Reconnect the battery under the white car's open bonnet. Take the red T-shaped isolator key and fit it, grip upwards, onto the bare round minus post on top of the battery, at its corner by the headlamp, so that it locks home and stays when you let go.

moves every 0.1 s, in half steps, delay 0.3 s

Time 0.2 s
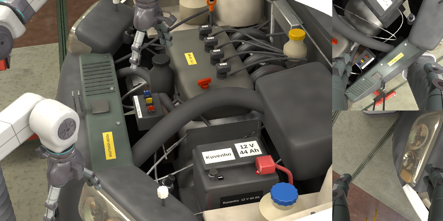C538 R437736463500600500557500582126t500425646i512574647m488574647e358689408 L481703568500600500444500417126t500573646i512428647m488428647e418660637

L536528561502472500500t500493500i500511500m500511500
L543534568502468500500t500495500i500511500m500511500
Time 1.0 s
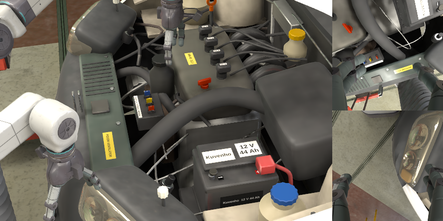C538 R437735463500600500557500582126t500425646i512574647m488574647e358689408 L497716592500600502480502402082t500554646i512455647m488455647e417668640

L543550568504466497500t500491500i500512500m500512500
L541554569504466497500t500491500i500506500m500506500
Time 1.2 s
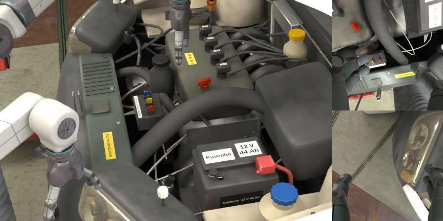C538 R437735463500600500557500582126t500425646i512574647m488574647e358689408 L503721600499600502492502400070t500549646i512461647m488461647e418669640

L536550561502468498500t500489500i500505500m500505500
L530550554502470500500t500488500
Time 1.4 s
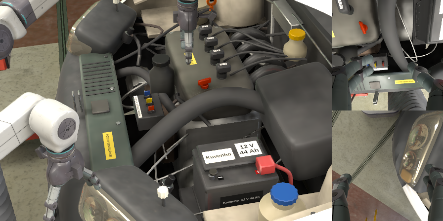C538 R437735463500600500557500582126t500425646i512574647m488574647e358689408 L508727608499600503506503400058t500544646i512468647m488468647e420671640

L523542545504474499500t500496499i500505499m500505499
L515534534504480497500t500487496i500511497m500511497
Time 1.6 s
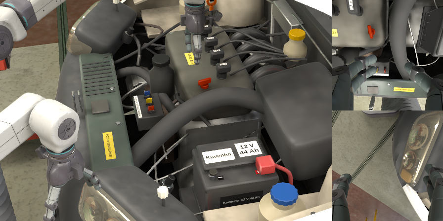C538 R437735463500600500557500582126t500425646i512574647m488574647e358689408 L514735617498600504522504402046t500536646i512473647m488473647e423676638

L512524525502486498500t500498500i500501500m500501500
L504516516500490498500t500489498i500505499m500505499
